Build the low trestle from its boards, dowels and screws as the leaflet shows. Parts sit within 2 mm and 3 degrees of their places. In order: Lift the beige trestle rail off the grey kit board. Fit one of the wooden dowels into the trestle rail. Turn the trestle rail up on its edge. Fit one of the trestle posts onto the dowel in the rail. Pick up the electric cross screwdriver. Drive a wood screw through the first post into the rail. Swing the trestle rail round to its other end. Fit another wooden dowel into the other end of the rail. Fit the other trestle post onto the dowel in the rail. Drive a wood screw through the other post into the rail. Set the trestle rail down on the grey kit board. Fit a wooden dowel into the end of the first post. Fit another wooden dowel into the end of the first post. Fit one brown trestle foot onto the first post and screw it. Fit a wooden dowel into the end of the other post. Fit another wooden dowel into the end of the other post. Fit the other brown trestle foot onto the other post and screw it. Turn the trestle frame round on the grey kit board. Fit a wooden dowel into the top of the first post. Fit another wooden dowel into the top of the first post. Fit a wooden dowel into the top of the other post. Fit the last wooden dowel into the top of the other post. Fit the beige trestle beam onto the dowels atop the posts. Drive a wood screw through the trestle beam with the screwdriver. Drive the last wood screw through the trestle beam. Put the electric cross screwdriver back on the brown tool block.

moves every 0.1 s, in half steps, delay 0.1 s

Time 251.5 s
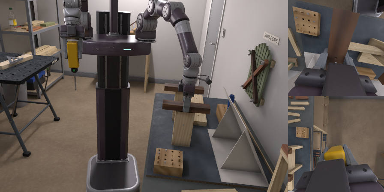C524 R428573499506592461401501485046e416475574 L555629509499600500510500600049e534525556

L499526504
L499528504
L499532504
L499536504
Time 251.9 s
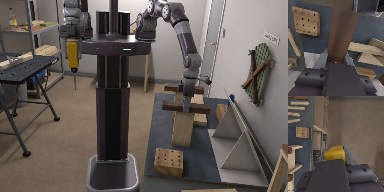C524 R428573499506592461401501485046e416475573 L555629509500600500510500600049e534526556

L499538504
hold
L504502495500500500500
hold
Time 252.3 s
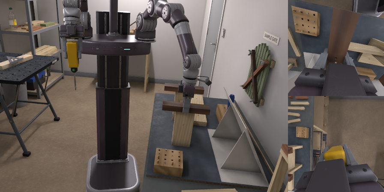C524 R427573500506592461401501485046e416475573 L555630509500600500510500600049e534527555

hold
hold
L500502503
hold
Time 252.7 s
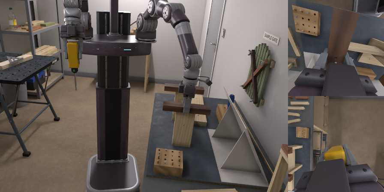C524 R428573499506592461401500485046e416475574 L556630509500600500509500600049e534527555

hold
L502502501500502500516
R500498503
hold
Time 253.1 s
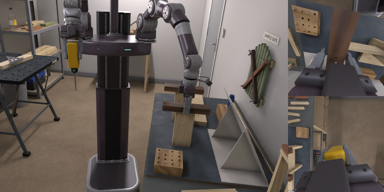C524 R428573499506592462401500485046e416475574 L556630509500600500510500600065e534527555

hold
hold
hold
hold
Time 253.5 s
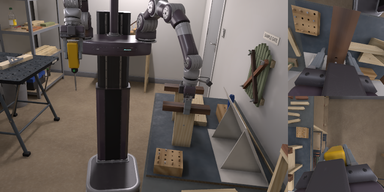C524 R428573499506592462401500485046e416475574 L556630509500600500510500600065e534527555

hold
L499476504
L496452507500500503500
L495432509500494503500
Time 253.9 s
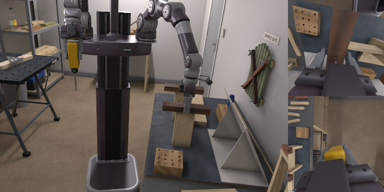C524 R428573499506592462401500485046e416475574 L556627509500600500510500600065e534525556

L496424507499488502500
L499434504500476500500
L500452500502470501500
L498474499502478501500
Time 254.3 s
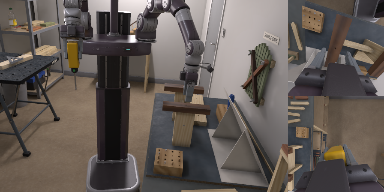C524 R428573499506592461401500485046e416475574 L555614510499600499497500600065e533515560

hold
hold
hold
hold
hold
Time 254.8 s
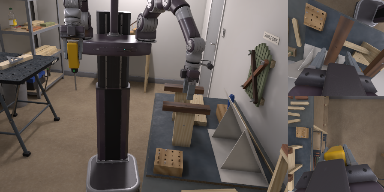C524 R428573499506592462401500485046e416475574 L555612509498600500491500600065e533514560

L499498504
L499498504
hold
hold
B501499504
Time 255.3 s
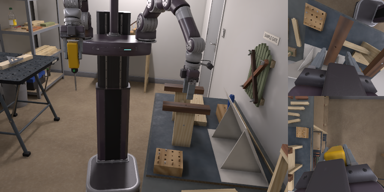C524 R428573499506592462401500485046e416475574 L555612510498600500491500600065e533513560

B503496516
B507491532
B511487548
B514484559
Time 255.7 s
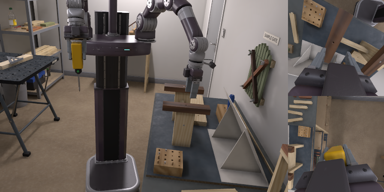C524 R435573496508592462402500479046e417475570 L561612514498600500485500599065e534513562

B515482567
B516481570
B516481570
B515483563
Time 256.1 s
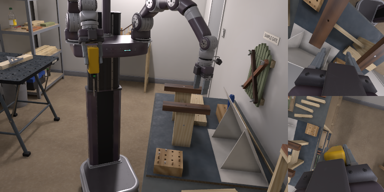C524 R455573485516592465408500460046e423475557 L575612528498600499466500594065e540514571

B512486552
B508490537
B504495521
B502498511
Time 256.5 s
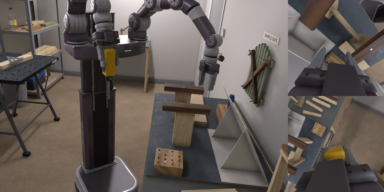C524 R470573481521592467415500448046e430475547 L583612540498600499453500588065e543513578

B504497516
B507493531
B510489547
B513486559
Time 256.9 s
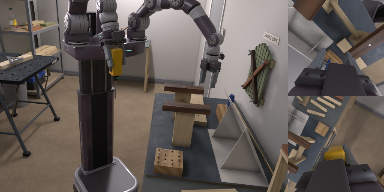C524 R478573482523592468418500442046e433475543 L587611548498600499447500585065e544513582

B516485567
B516484570
B515485569
B514487563
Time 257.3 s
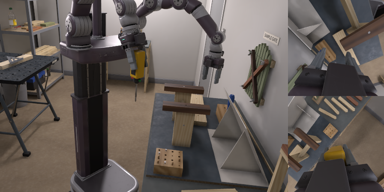C524 R502573480528592474431500428046e445475534 L595612567499600499432500573065e546514592

B512489552
B508491538
B504495521
hold
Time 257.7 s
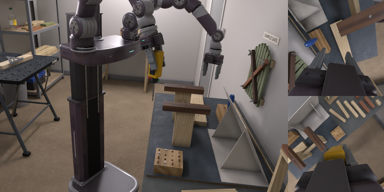C524 R518573484532592478442500419046e455475528 L599612583499600498422500563065e547513601

hold
hold
hold
hold
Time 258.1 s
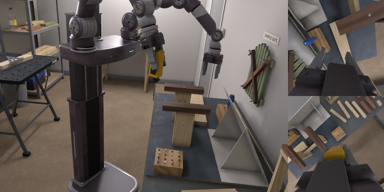C524 R518573485532592478442500418046e456475528 L599612584499600498422500563065e547513602

hold
hold
hold
hold
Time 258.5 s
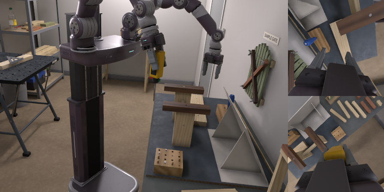C524 R519573484532592478442500418046e456475528 L599612583499600499422500563065e547513602

hold
R506526484500502500500
R516558464500504500500
R524584446500506500500
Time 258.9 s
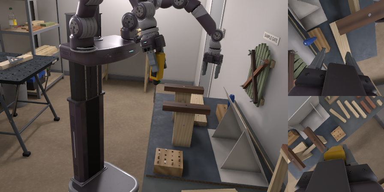C524 R519577482532592478441500419046e458476526 L599612584499600498422500563065e547513602

R527596436498506499500
R528604432498508499500
R528604434498508499500
R530602436498508499500
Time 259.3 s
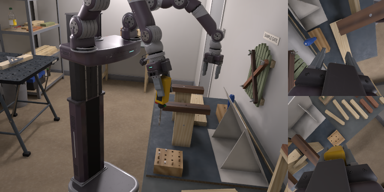C524 R526598469530592476438500422046e471490513 L599612583499600499422500563065e547513602

R529598437498506499500
R522582448498506499500
R516560461
R510534477498504499500
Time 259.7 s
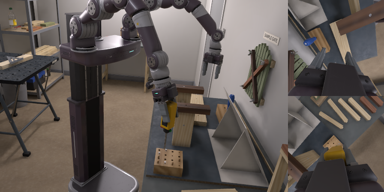C524 R533618456529592475434500425046e481509502 L599612583499600499422500563065e547513602

R505516488
R500504497
hold
hold
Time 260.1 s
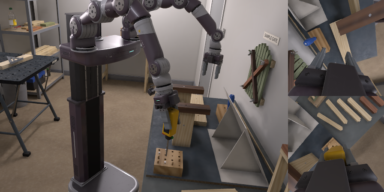C524 R534622454529592474433500426046e483515499 L599612583499600499422500563065e547513602

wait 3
R497496500
hold
hold
R496496502
hold
hold
R494512498
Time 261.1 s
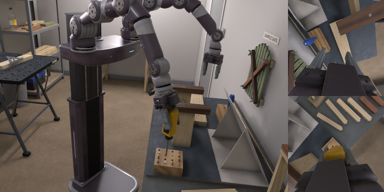C524 R534622454529592474433500426046e483516499 L599612583499600499422500563065e547513602

R493528496
R493528496
R496516499
R496510502
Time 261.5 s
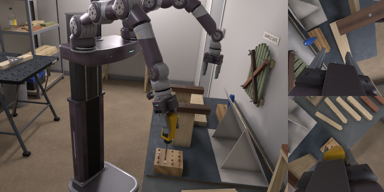C524 R533627453529592474433500425046e483519498 L599612583499600499422500563065e547513602

R497508503
R497504503
hold
hold
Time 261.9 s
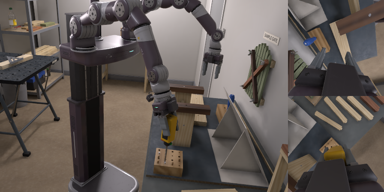C524 R533628453530592474433500426046e484521497 L599612583499600499422500563065e547513602

hold
hold
hold
hold
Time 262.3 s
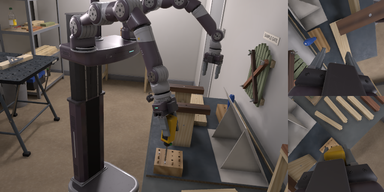C524 R533629453530592474433500426046e484521497 L599612583499600499422500563065e547513602

hold
R497502500
R497504500
hold
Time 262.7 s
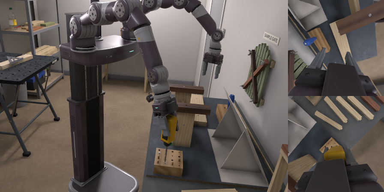C524 R533629453530592474433500426046e484521497 L599612583499600499422500563065e547513602

hold
hold
hold
hold
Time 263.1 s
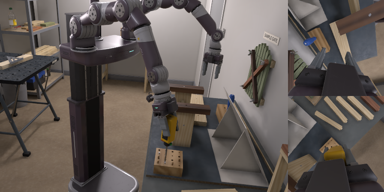C524 R533629453530592474433500426046e484521497 L599612583499600499422500563065e547513602

hold
hold
hold
hold
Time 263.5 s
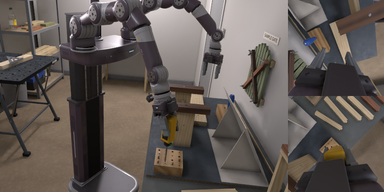C524 R533629453530592474433500425046e484521497 L599612583499600499422500563065e547513602

hold
R496494502
R496480502
R497460500
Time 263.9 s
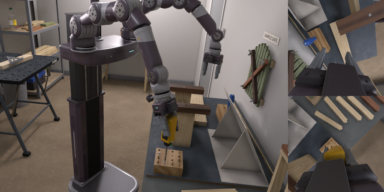C524 R533629453530592474433500426046e484521497 L599612583499600499422500563065e547513602

R499442502
R500430506
R506422511500496500500
R523412525499490502500
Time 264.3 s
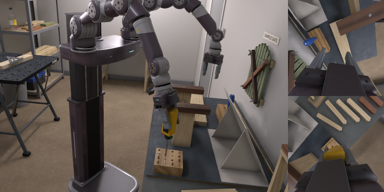C524 R533619453529592474433500426046e482513499 L599612583499600499422500563065e547513602

R541402544499484502500
R554398563500480500500
R556400576500478500500
R554404584500476500500
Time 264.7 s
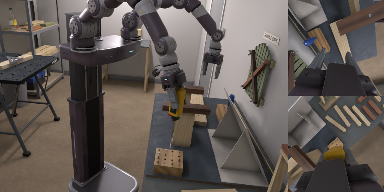C524 R540600462531592476441499419046e480502508 L599612583499600499422500563065e547513602

R550408589501474498500
R546412593501472498500
R542416598501472498500
R536424604501472498500
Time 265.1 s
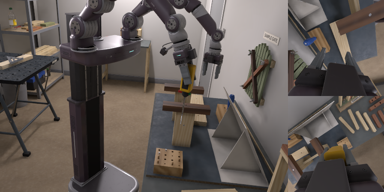C524 R551581480535592482456499410046e479492519 L599612583499600499422500563065e547513602

R529434603501472498500
R518460588500476500500
R509486569500482500500
R504498544501488498500
